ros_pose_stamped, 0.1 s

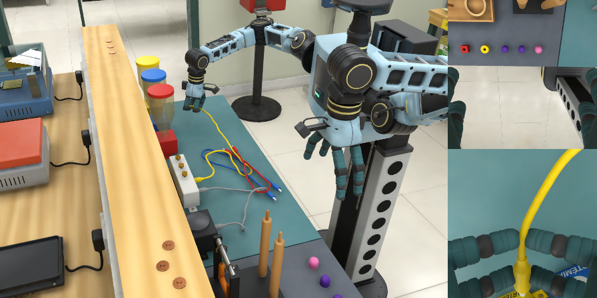R 424 -425 851, 7 -3 -100, 54 84 1, 0, tips 19 -8 107, 19 8 107, -19 12 107, -19 -12 107. L 360 414 1167, 0 0 -100, 0 -100 0, 112, tips 19 66 131, 19 -66 131, -19 -66 131, -19 66 131. Base. Camera 780 987 1690, -26 -78 -57, -95 32 1
right_pose: {position: {x: 0.4242, y: -0.4250, z: 0.8505}, orientation: {x: 0.282, y: 0.959, z: -0.005, w: 0.037}}
right_gripper: {position: 0.0004}
right_thumb: {thumb_x: 0.0189, thumb_y: -0.0083, thumb_z: 0.1067}
right_index: {index_x: 0.0186, index_y: 0.0083, index_z: 0.1071}
right_middle: {middle_x: -0.0186, middle_y: 0.0116, middle_z: 0.1070}
right_ring: {ring_x: -0.0186, ring_y: -0.0122, ring_z: 0.1069}
left_pose: {position: {x: 0.3597, y: 0.4144, z: 1.1669}, orientation: {x: 1.000, y: 0.000, z: -0.001, w: 0.001}}
left_gripper: {position: 0.1117}
left_thumb: {thumb_x: 0.0186, thumb_y: 0.0661, thumb_z: 0.1311}
left_index: {index_x: 0.0186, index_y: -0.0661, index_z: 0.1310}
left_middle: {middle_x: -0.0186, middle_y: -0.0661, middle_z: 0.1310}
left_ring: {ring_x: -0.0186, ring_y: 0.0661, ring_z: 0.1310}
base: {forward: 0.0000, left: 0.0000, turn_left: 0.000}

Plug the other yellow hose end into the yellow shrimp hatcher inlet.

right_pose: {position: {x: 0.4387, y: -0.5089, z: 0.8420}, orientation: {x: 0.059, y: 0.997, z: -0.003, w: 0.059}}
right_gripper: {position: 0.0000}
right_thumb: {thumb_x: 0.0181, thumb_y: 0.0056, thumb_z: 0.0946}
right_index: {index_x: 0.0186, index_y: -0.0125, index_z: 0.0854}
right_middle: {middle_x: -0.0186, middle_y: -0.0093, middle_z: 0.0864}
right_ring: {ring_x: -0.0186, ring_y: 0.0088, ring_z: 0.0862}
left_pose: {position: {x: 0.3597, y: 0.4143, z: 1.1668}, orientation: {x: 1.000, y: 0.000, z: -0.001, w: 0.001}}
base: {forward: 0.0000, left: 0.0002, turn_left: 0.000}
